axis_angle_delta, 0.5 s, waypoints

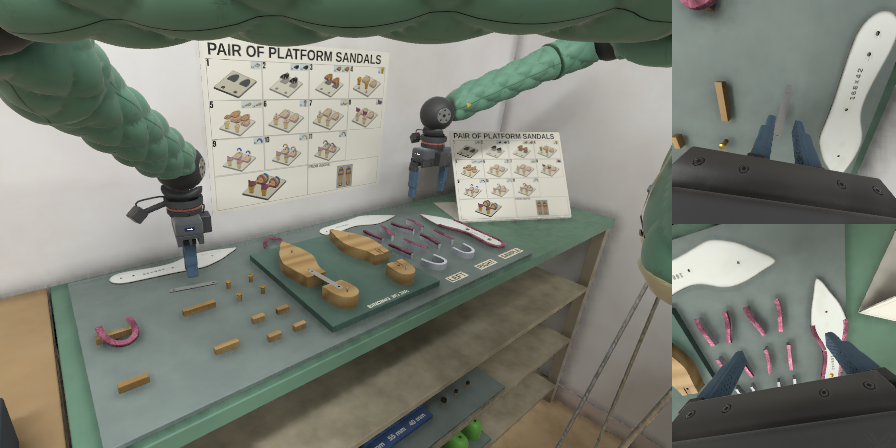R 673 -346 132, 0 0 -100, -19 -98 0, 110. L 843 287 54, 0 0 -100, 93 -37 0, 25. Camera 172 621 441, 61 -70 -37, -74 -67 4

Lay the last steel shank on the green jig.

right position: 0.0 0.1 0.1
left position: -0.3 0.0 -3.4
